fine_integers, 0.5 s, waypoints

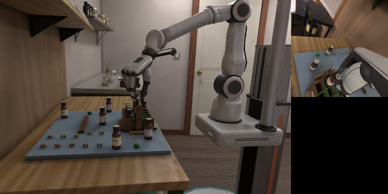R 535 100 167, 0 1 -100, 79 61 0, 8, tips 21 44 177, 22 83 178, 10 65 89, -14 60 79, -31 59 72. Base. Camera 626 1004 365, -13 -97 -21, -99 13 2
53468,10027,16682,-13828,-28206,-88,829,2136,4443,17654,2227,8342,17830,955,6461,8873,-1408,6024,7946,-3110,5928,7193,0,0,0

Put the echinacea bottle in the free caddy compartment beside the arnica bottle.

53482,10083,12516,-13833,-28215,-99,0,2296,6192,17176,2464,6541,17223,948,6457,8853,-1421,6014,7978,-3054,5926,7198,-8,9,-2
